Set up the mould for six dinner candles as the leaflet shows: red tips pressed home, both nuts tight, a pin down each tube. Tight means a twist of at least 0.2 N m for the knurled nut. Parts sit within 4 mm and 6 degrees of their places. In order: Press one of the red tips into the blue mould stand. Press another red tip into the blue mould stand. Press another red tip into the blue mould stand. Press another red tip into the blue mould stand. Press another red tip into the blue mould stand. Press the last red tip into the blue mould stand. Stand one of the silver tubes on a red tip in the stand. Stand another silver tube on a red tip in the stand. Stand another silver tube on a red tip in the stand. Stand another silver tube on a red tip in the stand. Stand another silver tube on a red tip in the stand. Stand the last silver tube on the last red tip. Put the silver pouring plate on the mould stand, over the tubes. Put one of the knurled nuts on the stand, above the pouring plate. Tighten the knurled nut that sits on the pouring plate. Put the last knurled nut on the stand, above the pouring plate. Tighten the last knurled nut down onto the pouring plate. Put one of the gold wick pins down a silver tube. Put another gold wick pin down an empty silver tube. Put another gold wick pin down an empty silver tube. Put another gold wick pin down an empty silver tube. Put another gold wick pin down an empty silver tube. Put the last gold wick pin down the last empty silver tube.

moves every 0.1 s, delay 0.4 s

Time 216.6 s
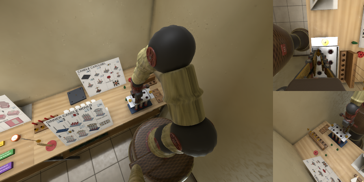C560 R499708348500600500458500591012e518546303

hold
hold
hold
R502498499
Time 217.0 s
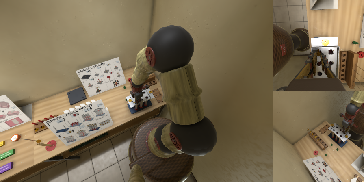C560 R499709348500600500458500591017e518547304

hold
R501497500
R501490500
R501483502500501500505
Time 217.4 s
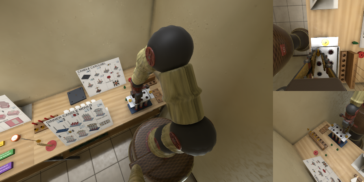C560 R499709347500600500458500591021e518547304

R502478513500509500500
R502479527500518500500
R501486547500529500500
R502495560499537500500
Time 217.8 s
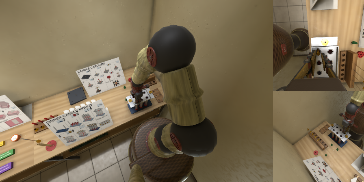C560 R499707348500600500458500591021e518546303

R502498566500541500500
R503498566500542500500
R503497564501542500500
R503496563501542500500
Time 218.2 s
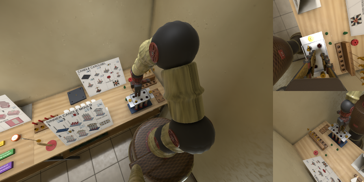C560 R499700363500600500488500599025e520544305

R502496564502542500500
R502498563502541500500
R501503554501535500500
R501508541501527500500
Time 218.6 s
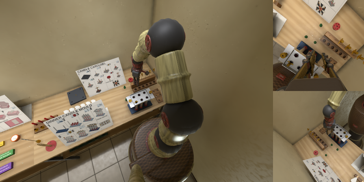C560 R500700393500600499555501584026e519554324

R501513522502515500500
R501514506
R500509498
hold
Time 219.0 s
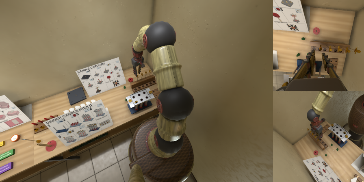C560 R501701414500600499587501549026e518561336

hold
hold
hold
hold
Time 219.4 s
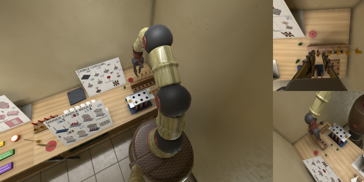C560 R501706418500600500591500542026e518567341

R499498498
hold
hold
hold
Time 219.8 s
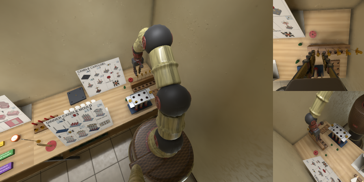C560 R501706418500600500591500542026e518567341

R500505499
R501510498500500500496
R501513497
R501511499500500500482
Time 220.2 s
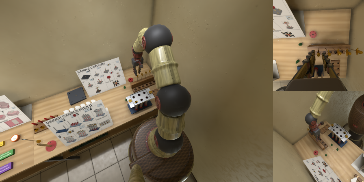C560 R501706418500600500591500542026e518566341

R500507499
R500502499
hold
hold
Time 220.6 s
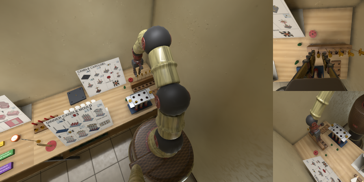C560 R501711418500600500591500542025e517569342

hold
hold
hold
R501490499
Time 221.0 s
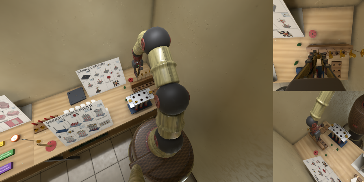C560 R501712418500600500591500542013e517570343

R501480498
R500466498
R500457498
R500451499
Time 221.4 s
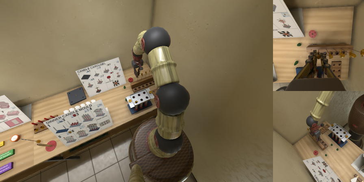C560 R501712418500600500591500542013e517570343

R500451498499499500500
R501452491499494500500
R503453481499487500500
R504454465500475500500
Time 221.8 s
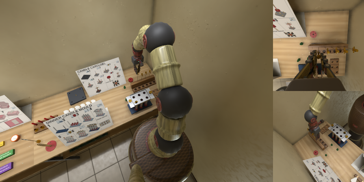C560 R501698417500600501591500542013e518563338

R506456451500465500500
R507459443499460499500
R507462442499458499500
R507470441499457499500
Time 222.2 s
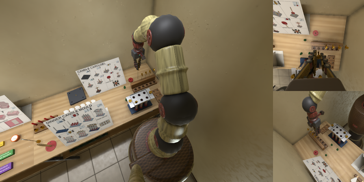C560 R501678412500600501584500554013e521553327

R507479439498458499500
R508490435498458499500
R509498434499459499500
R509504437499462500500
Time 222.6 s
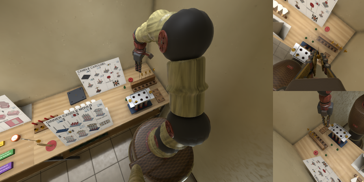C560 R504662390500600502540498592013e525539305

R507507446498467500500
R504513467498480500500
R502516487499492499500
R501512498
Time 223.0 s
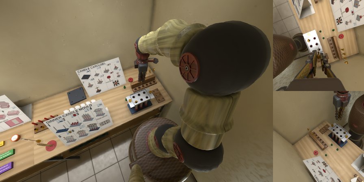C560 R507659361500600502475498597013e531532276

hold
hold
hold
hold
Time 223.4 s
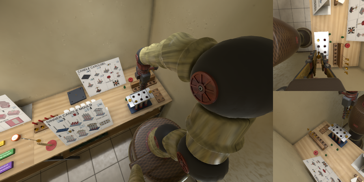C560 R507665352501600500458500591013e532532273

hold
R501499501
R502499501
hold
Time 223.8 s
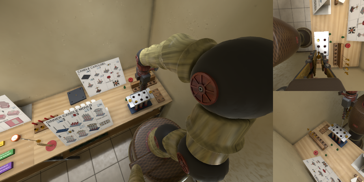C560 R508665352500600500458500591013e532532272

hold
hold
R501505499
R500513500
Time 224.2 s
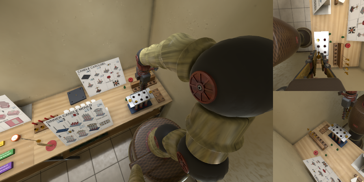C560 R508665352500600500458500591013e532532272

R500525500
R500535500
R501544499
R502547499
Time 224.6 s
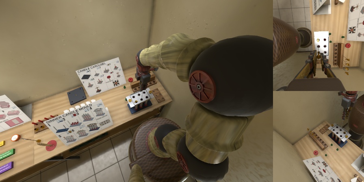C560 R508667352501600500458500591013e532532273

R502548499
R501546498
R501538498
R501528499
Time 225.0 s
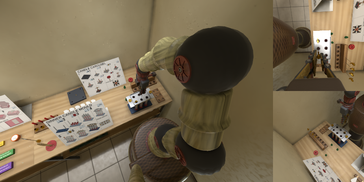C560 R508683352501600499458501591013e529536284

R501518499
R502513499
R501506499
R501501499
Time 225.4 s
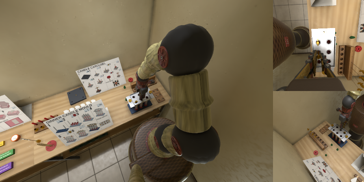C560 R508701352501600500458501591013e524543298

hold
hold
R501500499
hold
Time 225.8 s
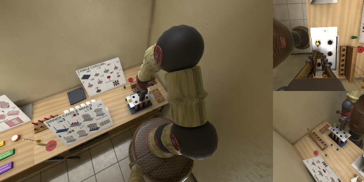C560 R508706352500600500458500591013e523546303

R501503499
R501504500
R501503499
hold
hold
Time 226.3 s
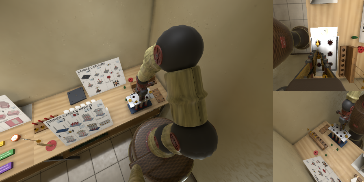C560 R508707352500600500458500591013e523546303

hold
R501500500
R500502500500500501514
R500502500500500501508
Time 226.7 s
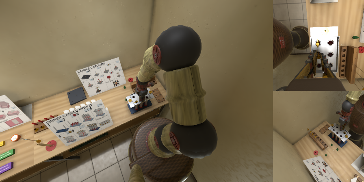C560 R508708352500600500458500591013e522547304

hold
hold
hold
hold
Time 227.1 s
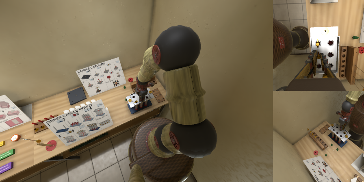C560 R507709352500600500458500591013e522547305

hold
hold
hold
hold
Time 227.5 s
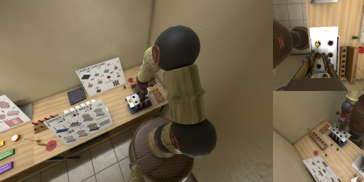C560 R508709352500600500458500591027e522547305

R501497499
R501490499
R502483501500502500505
R502479513500509500500
R502480528499518500500
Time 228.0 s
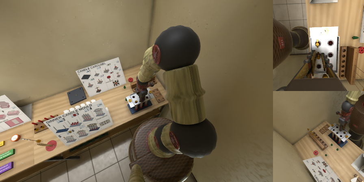C560 R508709352500600500458500591021e522547305

R502486548499529500500
R503494561500538500500
R504498567500541500500
R504497566500541500500
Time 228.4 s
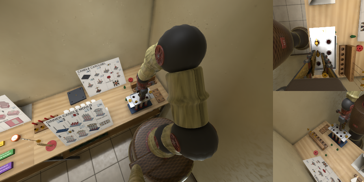C560 R508704354500600500463499593021e523545302

R505496564501542500500
R504496563501542500500
R504497564501541500500
R503498563501540500500
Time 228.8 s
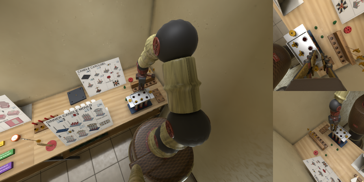C560 R509700381500600499519501598025e523551319

R502503555502535500500
R502508542502527500500
R501513522501515500500
R500514505
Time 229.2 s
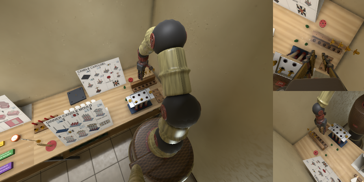C560 R510699408500600499572501569026e523560335

R499509497
R499502497502500500500
hold
hold
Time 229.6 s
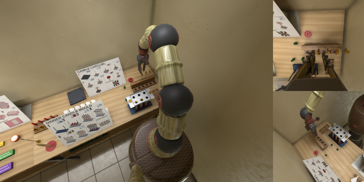C560 R511704423500600498591501542026e523568343

hold
hold
hold
R499498498
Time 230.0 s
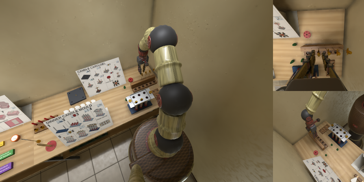C560 R511706423500600500591500542026e523569343

hold
hold
R500498498
hold
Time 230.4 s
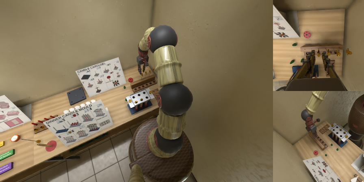C560 R511706423500600500591500542026e523569343

R501501499
R502507499
R502511499500500500496
R501513499
R501509499500500500482
R500504498
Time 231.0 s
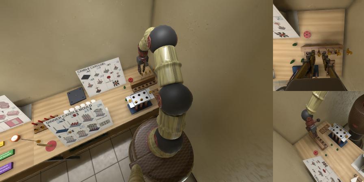C560 R511707423500600500591500542026e523569344

hold
R500499498
hold
hold
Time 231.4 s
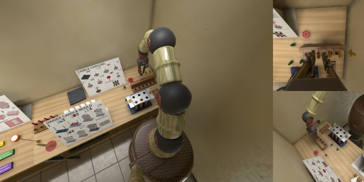C560 R512712423500600500591500542019e523572345

hold
hold
R500490499
R500480499
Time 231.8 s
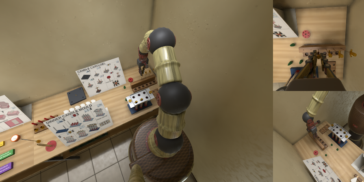C560 R512712423500600500591500542013e523572346

R500465499
R500456498
R500451498
R500452497500499500500
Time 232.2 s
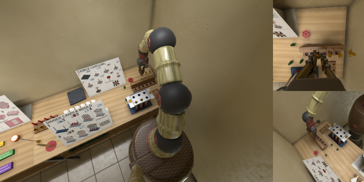C560 R512709423500600500591500542013e523570344

R501452491500494499500
R502453481499486499500
R504454465499475500500
R506456452499465500500
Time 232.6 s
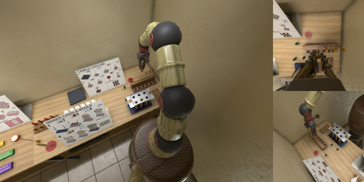C560 R512690423499600501591500542013e524560337

R507459444500460500500
R507462441499458499500
R507470439499457499500
R507479438498457499500
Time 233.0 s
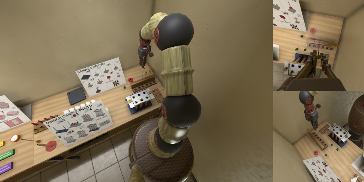C560 R513674412500600501576500565013e526551325

R508491435498458499500
R509499434498460499500
R508505438499462499500
R507507446499467500500
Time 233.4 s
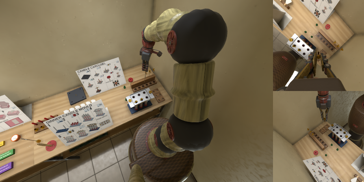C560 R516660389500600502525498597013e529538302

R505513466498480500500
R502515487
R501512499499499500500
hold
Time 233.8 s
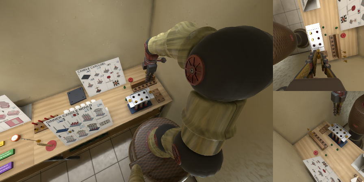C560 R519660363500600501469499595013e532533279

hold
hold
hold
hold
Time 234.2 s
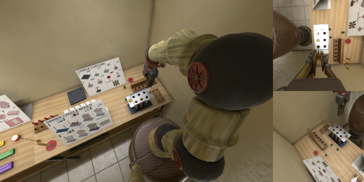C560 R519666358500600500458500591013e532533275

hold
R501499500
hold
hold
